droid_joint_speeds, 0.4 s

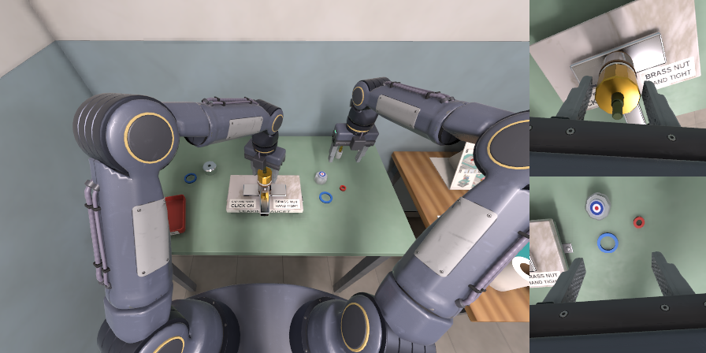R joints 12 31 19 82 -31 73 15, 521 -256 182, 0 0 -100, 0 -100 0, 76. L joints -32 44 -4 84 -17 63 12, 482 -2 145, 0 0 -100, -43 -90 0, 57. Torso joints 506. Base. Head 0 52. Camera 49 -1 693, 61 0 -79, 0 -100 0

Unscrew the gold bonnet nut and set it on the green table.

[0.00, 0.00, 0.00, 0.00, 0.00, 0.00, 0.00, 0.31, 0.31, 0.01, 0.48, 0.00, -0.34, 0.08, -1.86, 0.48, 0.000, 0.000, 0.000, 0.000, 0.00, 0.00]
